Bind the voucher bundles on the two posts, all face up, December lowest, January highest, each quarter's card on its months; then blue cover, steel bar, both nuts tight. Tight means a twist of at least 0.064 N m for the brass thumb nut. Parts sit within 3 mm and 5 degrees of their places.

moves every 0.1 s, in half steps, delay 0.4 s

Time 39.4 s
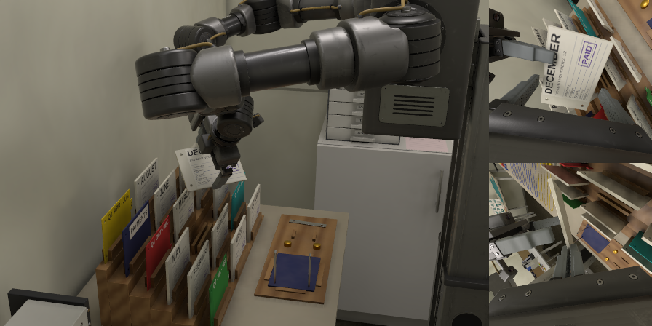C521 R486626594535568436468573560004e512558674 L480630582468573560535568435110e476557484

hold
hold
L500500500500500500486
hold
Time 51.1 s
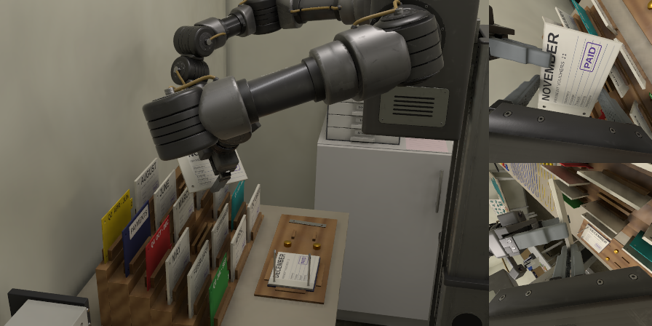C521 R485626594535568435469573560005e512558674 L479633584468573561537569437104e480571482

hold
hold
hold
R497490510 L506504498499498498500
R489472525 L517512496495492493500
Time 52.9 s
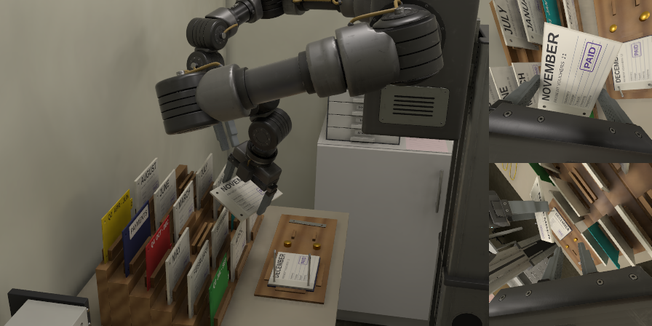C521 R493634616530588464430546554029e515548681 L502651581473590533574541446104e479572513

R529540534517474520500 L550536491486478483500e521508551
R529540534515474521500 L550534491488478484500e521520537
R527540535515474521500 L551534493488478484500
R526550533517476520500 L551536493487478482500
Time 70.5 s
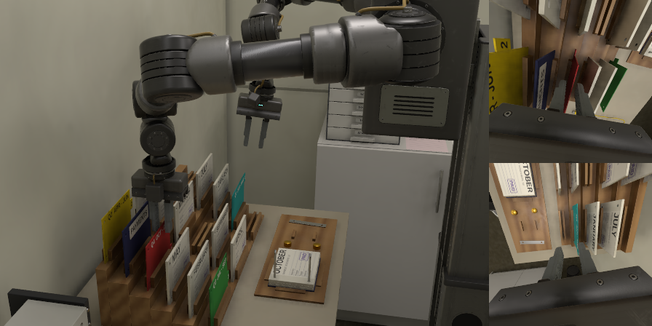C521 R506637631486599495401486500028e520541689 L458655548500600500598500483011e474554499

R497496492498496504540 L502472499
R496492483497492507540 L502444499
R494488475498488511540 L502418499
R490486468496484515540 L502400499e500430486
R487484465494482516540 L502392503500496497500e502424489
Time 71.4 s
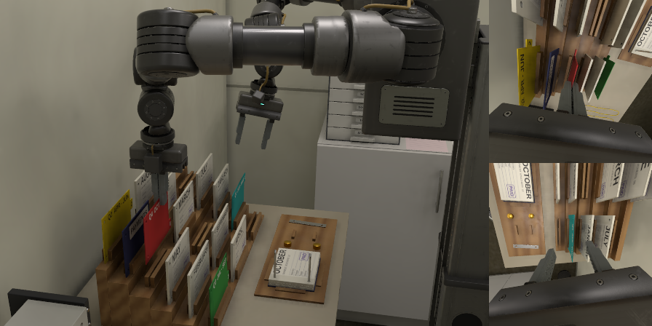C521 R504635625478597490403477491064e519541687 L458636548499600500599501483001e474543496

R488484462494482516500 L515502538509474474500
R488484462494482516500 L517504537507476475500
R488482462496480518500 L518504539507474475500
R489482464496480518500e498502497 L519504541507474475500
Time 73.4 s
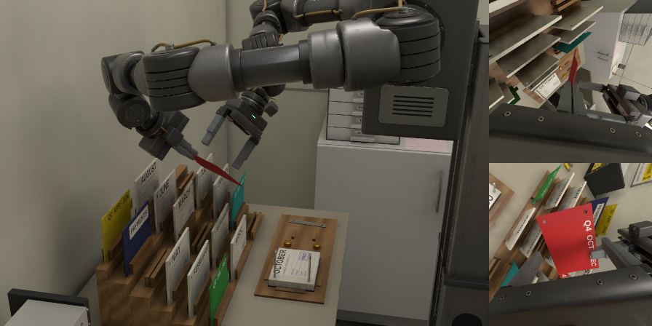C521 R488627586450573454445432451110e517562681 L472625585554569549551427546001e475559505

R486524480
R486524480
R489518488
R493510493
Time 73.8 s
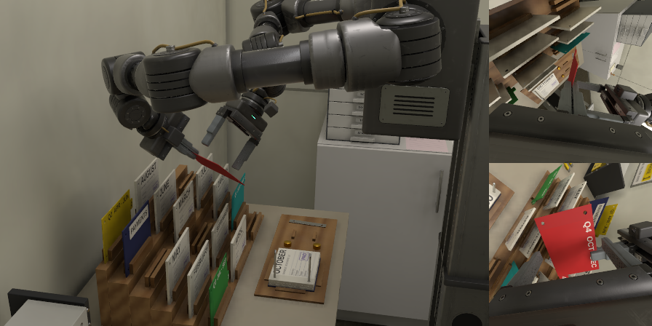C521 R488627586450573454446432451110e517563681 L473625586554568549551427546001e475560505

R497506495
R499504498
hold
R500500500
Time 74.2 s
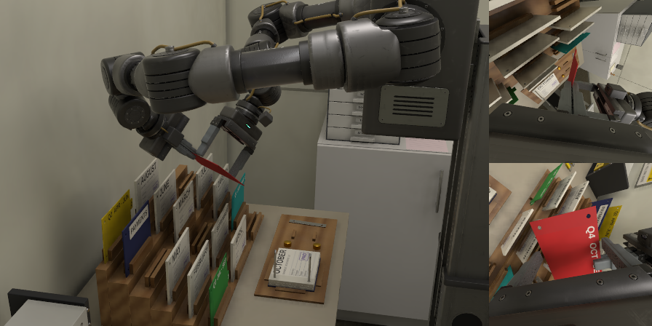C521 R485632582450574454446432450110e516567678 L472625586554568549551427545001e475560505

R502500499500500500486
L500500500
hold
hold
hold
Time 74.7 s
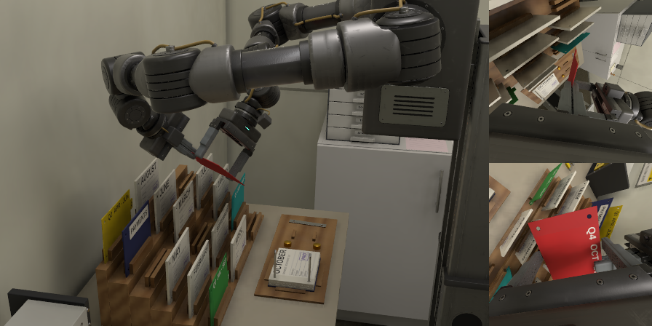C521 R484633582450574454446432450110e516568678 L472625586554568549551427546001e475560505

hold
L500500500499500498527
R500498500
hold
hold
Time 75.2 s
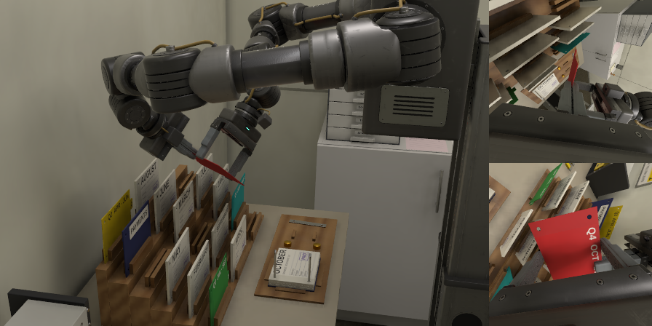C521 R484633582450574454446432450104e516568677 L472625586554568549551427546001e475560505

hold
hold
R504504499500502497500 L493490493
R514514500503508493500 L479472481
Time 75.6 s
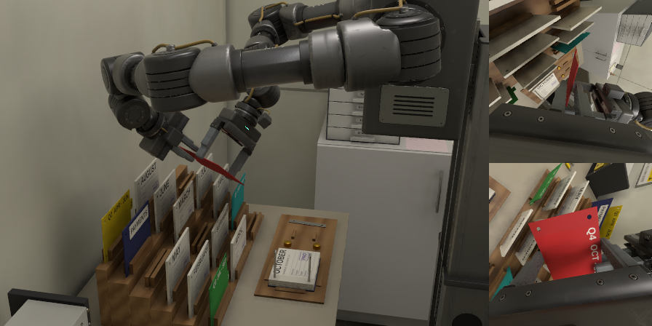C521 R484632582450574454446432450104e516568678 L472625586554568549550427546022e475559506

R528524498504514488500 L476468473499506506500
R535532495506520484500 L485480476496514515500
R543536494506522481500e465488437 L502502489493520522500
R544538496506524481500 L518520502493524525500
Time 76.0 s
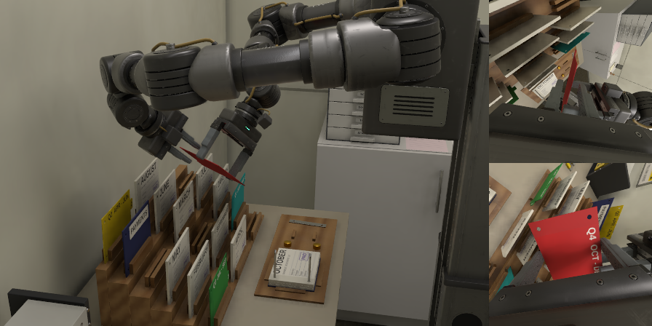C521 R485633582451575455444433451104e516568677 L471624585555568549550427546028e475559506

R542538497506524481500 L526532509493526525500
R544538496508524480500 L527536510493526525500
R545538495507524478500 L527536510493528525500
R544538496505524479500 L527534510493526525500e504488529
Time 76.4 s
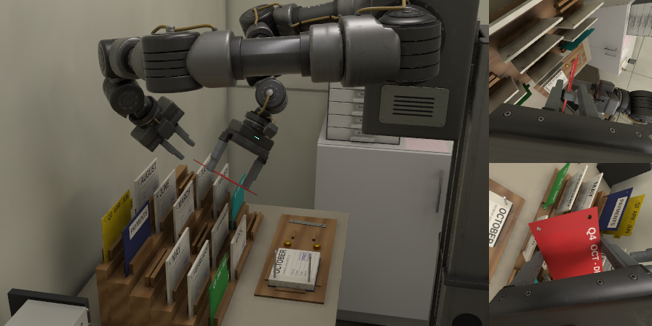C521 R493640581455582465430443458104e510567668 L469622581551576541563435542028e474552506

R545538495506524481500 L525534511493526525500
R547538496506524481500e490506434 L526534513493526525500
R547536496506524481500e488496435 L526534513493526525500
R545536495505524479500e492496444 L525532511491526526500
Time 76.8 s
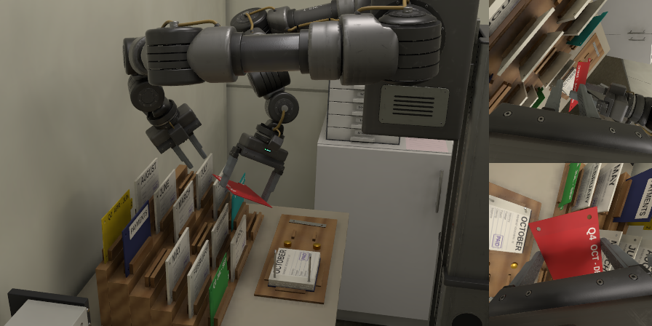C521 R502648580462589476416456470104e505567653 L475629583543586527581450530028e475551512

R547538494507524478500e496506449 L525532511492526527500
R547536494507522478500e499508454 L525532511494526526500
R547536494505522479500e502508457 L526534513493526525500
R547536494505524479500e505520469 L525532514493526525500
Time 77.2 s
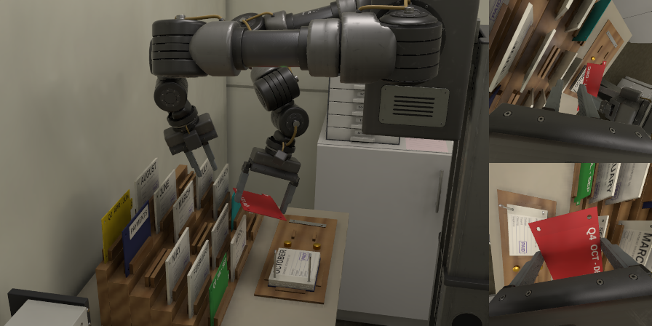C521 R512657579472595486406469484104e503569640 L481637586531594515593467515028e476550519

R545536495506524481500 L521544512493524525500
R545534495506522481500 L518560512493522522500
R540530494504520482500 L513568511494518516500
R531524495504516488500 L502564506497510510500
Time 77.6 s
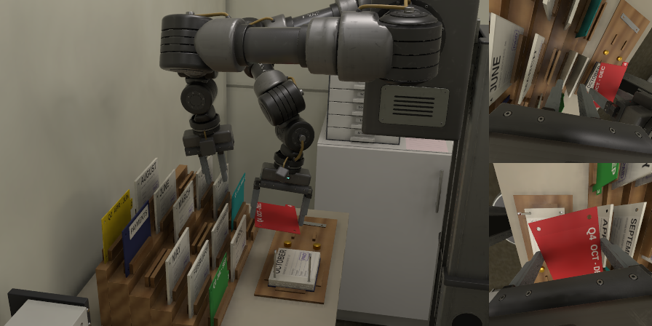C521 R522665578485599494401485500104e502570630 L486644589514599505599486498028e478549528

R520514498501510492500 L494546502
L497520500
hold
hold
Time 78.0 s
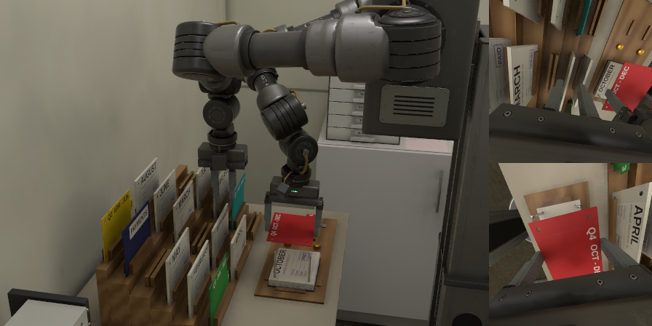C521 R531672577498600499401498515104e505577626 L489657591501600500599499483028e482555538

R500500500
hold
R500500497 L500502500
R499502481 L500516500
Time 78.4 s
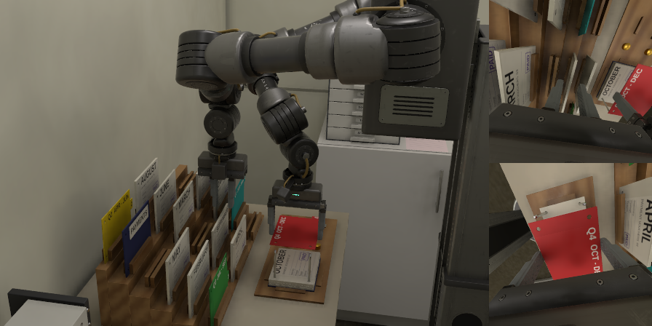C521 R533673577500600500402500518104e506579626 L489661591500600499599500483028e484559540

R498502470 L500528500
R499504474 L500534500
R499504488 L499530498
R500508500 L500520500
R500512503
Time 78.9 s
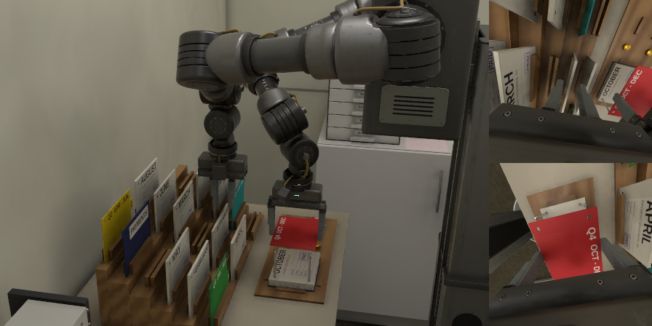C521 R532673575500600500402500518104e506580625 L489662591500600499599500483028e484560540

R501528502
R500546500
R500560500
R500566500e530560518
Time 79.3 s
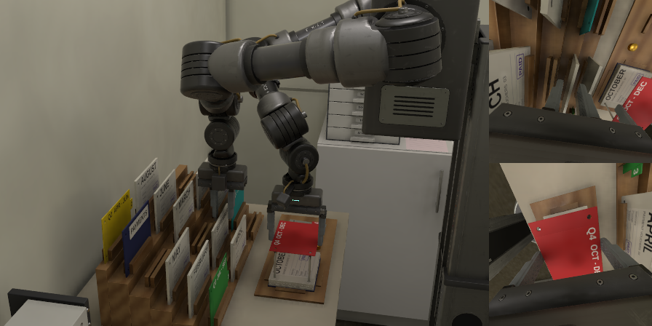C521 R532674572500600500402500518104e506581622 L488668591500600499599500483028e485565541

R501556502e530556518
R501538502
R500518500
hold
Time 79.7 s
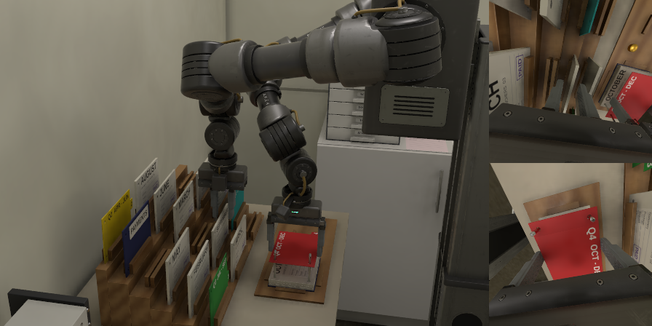C521 R532683572500600500402500518104e509587622 L488668591500600500599500483028e485565541

hold
R500500500500500500510 L500500500502500499472
hold
L500500500
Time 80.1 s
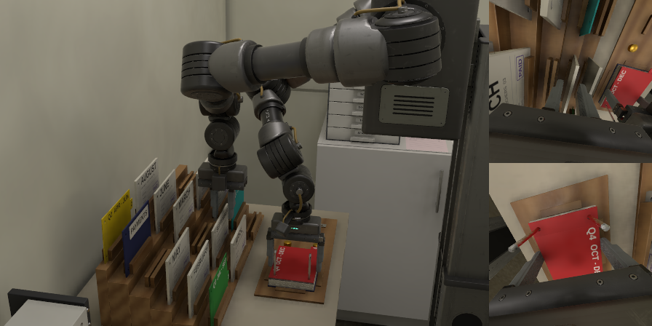C521 R532692572500600500402500518104e513595624 L488668591500600499599500483028e485565541

hold
hold
hold
hold
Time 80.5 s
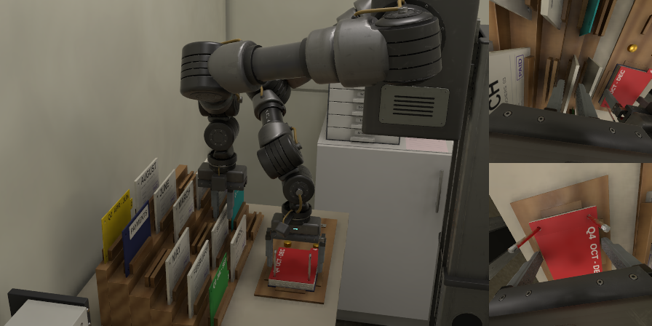C521 R532692572500600500402500518110e513595624 L488668591500600500599500483016e485565540

hold
R500474500 L500474500e494474499
R500444500 L500444500
R500420497 L500416500
R499406498498498501500 L500400500
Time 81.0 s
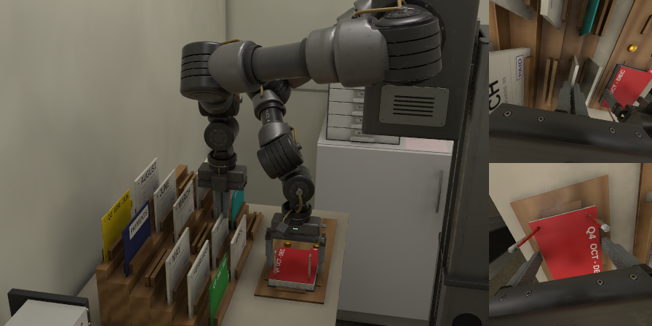C521 R532692572500600500402500518110e513595624 L488668591500600500599500483004e485565540

R490398503499492506500e457408488 L499392498499498498500
R479404512498486511500e460400489 L498398497501494494500
R468422518497480517500e468408500 L492422496504486485500
R459440519495476521500e476416507 L488454494507478478500
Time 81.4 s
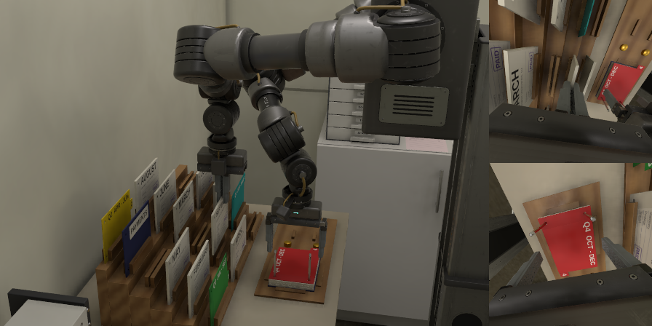C521 R532679572500600499402500518110e510589624 L488655591500600501599500483004e483557539

R455448520493474522500e483424514 L484478494507474475500
R456450521495474523500e487442526 L484488494506474474500
R456448521495472523500 L484490494506474474500
R456448521495472523500 L484490494507474475500
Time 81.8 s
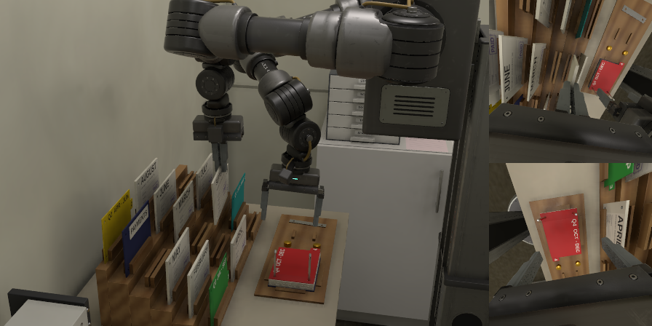C521 R527661575490599496401490506110e503570623 L487636590507600503599493490004e480544534

R458448520495474523500 L485490493507474475500
R458448520493474525500 L485488493507474475500
R458450520493474525500 L483488493507474475500
R458450520495474523500 L482488496507474475500
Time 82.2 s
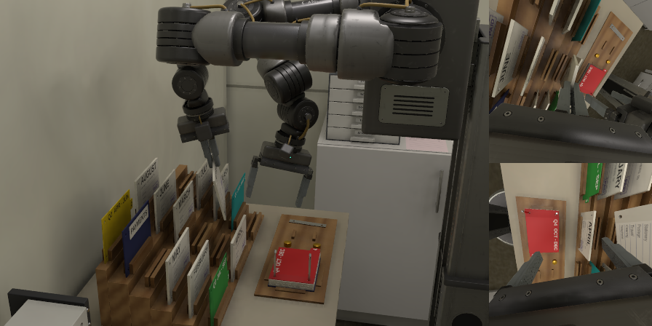C521 R517650579475596488404473487110e500557629 L484633589524596511596475509004e477545526

R458448520493472522500 L482488496507474475500
R459448522493472522500 L485488496507474475500
R461448521495474523500 L485488496507474475500
R460450516493474525500 L482486496507474475500
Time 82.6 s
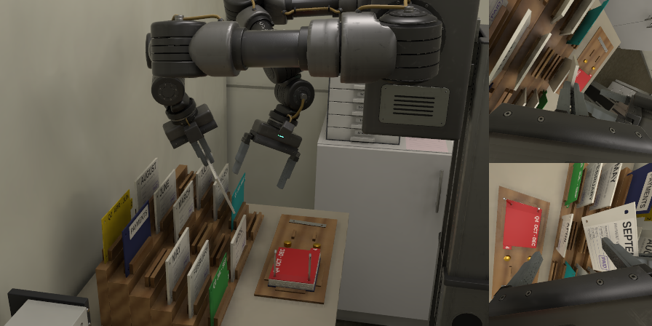C521 R508639583462589477415456471110e500550642 L480631588538590522587457525004e476549518

R453464506492474523500 L481488494507474475500
R444482501493476522500 L481488494507474475500
R450506491496484515500 L485490496507480478500
R463524482497492507500e515544511 L490492497504486485500
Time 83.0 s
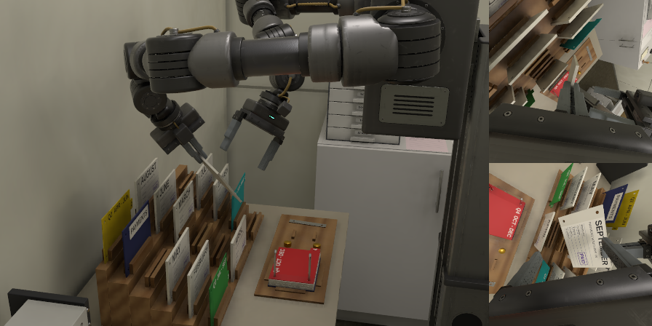C521 R499628587453581465430442458110e506549664 L476628587548580535571441538004e475554512

R481520484e502522496 L495496496501492492500
R494508492e502510499 L498498497
hold
hold
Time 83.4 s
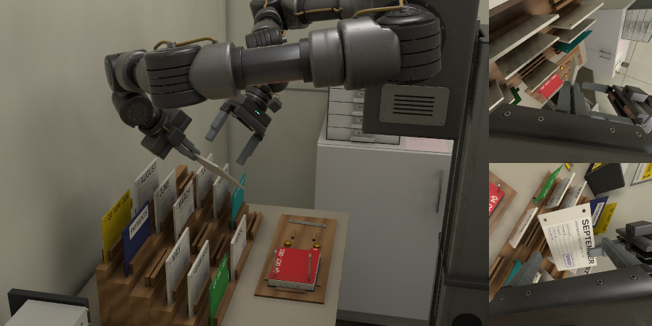C521 R489626587449573455445432451110e516560681 L473626586554570547553428545004e475559507

hold
hold
R494512487
R489522478
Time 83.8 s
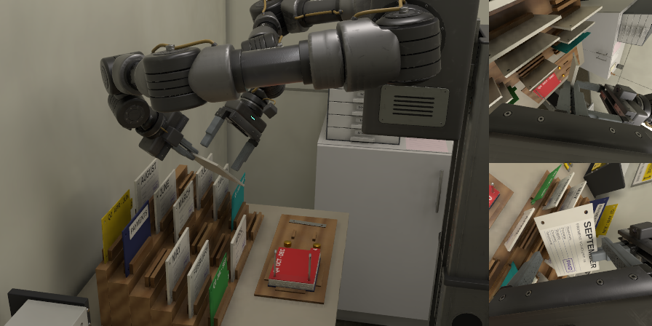C521 R487627585449573454445432451110e517563681 L472625585554568549551427546004e475559506

R488524479498500501500
R489518488
R493512493
R497506495
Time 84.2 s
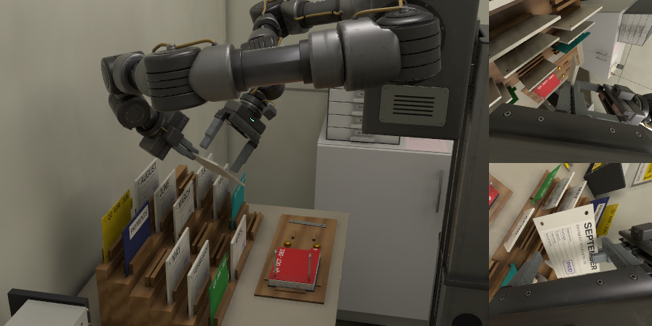C521 R486629584449573454445432451110e517564680 L472626586554569548551427546004e475559506

hold
R499500498
R500500500500500500486
hold
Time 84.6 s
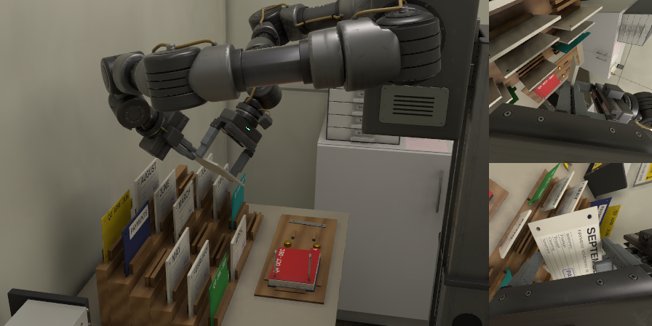C521 R484633581449572454446431452110e517569678 L472626586554569548551427546004e475559506

hold
hold
hold
hold
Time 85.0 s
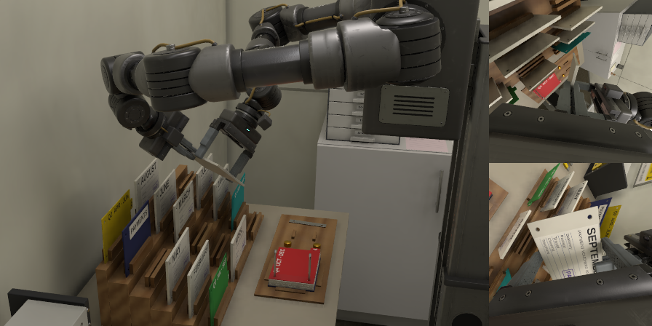C521 R484633581449573454446431452110e517569678 L472626586554569548551427546004e475559506

L502500499500500500524
R500500500500500500490
hold
hold
hold
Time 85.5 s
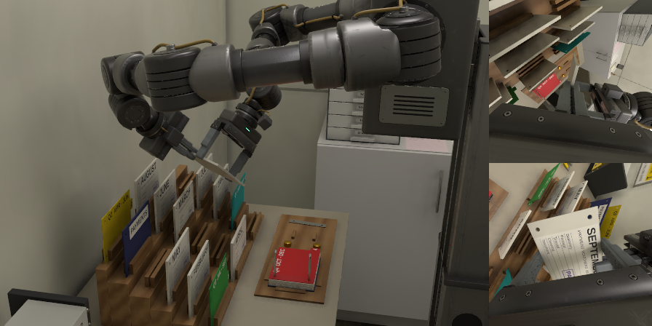C521 R484633581449572454446431452104e517569678 L472626586554569548551427546004e475559506

hold
R506502498500502497500 L493490493
R513510498503506493500 L479472481
R523520498505512489500 L473464465501504504500
R532528497505516487500 L480470451499512513500e495454472
R540534494506520484500 L495486445498520521500
